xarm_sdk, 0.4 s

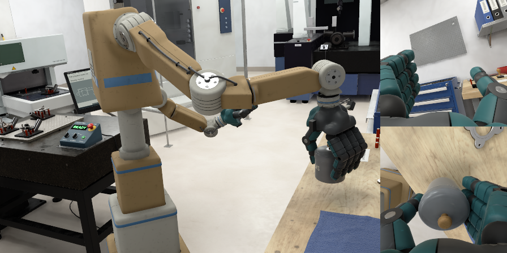R 487 -627 106, 8 3 -100, 27 -96 0, 76, tips 0 -53 180, 43 49 184, 14 49 184, -14 49 184, -43 49 184. L 605 94 129, 66 -51 55, -48 -85 -21, 119, tips 0 74 180, 43 -71 184, 14 -71 184, -14 -71 184, -43 -71 184. Camera -207 -1529 583, 28 91 -30, 95 -31 -8
right.set_servo_cartesian([487.1, -627.3, 105.7, -179.9, -4.8, 15.8])
right.set_gripper_position(416)
right.move_thumb(0.0, -53.3, 180.0)
right.move_index(42.7, 48.9, 183.6)
right.move_middle(14.2, 48.9, 183.6)
right.move_ring(-14.2, 49.0, 183.6)
right.move_little(-42.7, 48.9, 183.6)
left.set_servo_cartesian([605.4, 94.3, 129.0, -20.7, -54.1, 167.4])
left.set_gripper_position(647)
left.move_thumb(0.0, 73.9, 180.5)
left.move_index(42.7, -71.0, 183.8)
left.move_middle(14.2, -71.0, 183.8)
left.move_ring(-14.2, -71.0, 183.8)
left.move_little(-42.7, -71.0, 183.8)

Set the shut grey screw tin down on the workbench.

right.set_servo_cartesian([466.2, -641.3, 65.4, -181.1, -3.2, 15.4])
right.set_gripper_position(334)
right.move_thumb(0.0, -34.1, 177.9)
right.move_index(42.7, 39.1, 182.5)
right.move_middle(14.2, 39.9, 182.6)
right.move_ring(-14.2, 39.2, 182.6)
right.move_little(-42.7, 39.0, 182.5)
left.set_servo_cartesian([606.0, 94.5, 128.8, -20.5, -54.1, 167.3])
left.set_gripper_position(653)
left.move_thumb(0.0, 75.0, 180.4)
left.move_index(42.7, -71.4, 183.7)
left.move_middle(14.2, -71.4, 183.7)
left.move_ring(-14.2, -71.4, 183.7)
left.move_little(-42.7, -71.4, 183.7)
